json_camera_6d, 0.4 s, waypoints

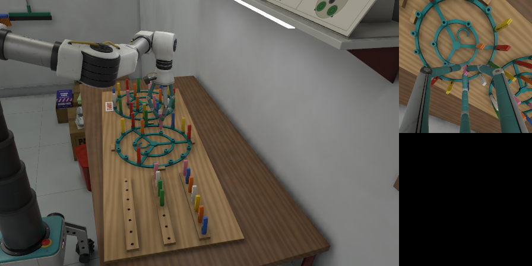R -152 -67 1312, -11 86 50, -30 -51 81, 16, tips 0 -20 199, 11 5 199, -10 4 199. Base. Camera 769, 7 -84 -54
{"arm": {"position": [-0.152, -0.067, 1.312], "rotation": [-0.948, 0.065, -0.313, -0.301, -0.508, 0.807], "gripper": 0.016, "thumb": [0.000, -0.020, 0.199], "index": [0.011, 0.005, 0.199], "middle": [-0.010, 0.004, 0.199]}, "base": [0.000, 0.000, 0.000]}

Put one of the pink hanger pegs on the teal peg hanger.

{"arm": {"position": [-0.153, -0.050, 1.322], "rotation": [-0.948, 0.068, -0.311, -0.301, -0.508, 0.807], "gripper": 0.001, "thumb": [0.000, -0.020, 0.199], "index": [0.005, 0.004, 0.198], "middle": [-0.003, 0.003, 0.197]}, "base": [0.000, 0.000, 0.000]}
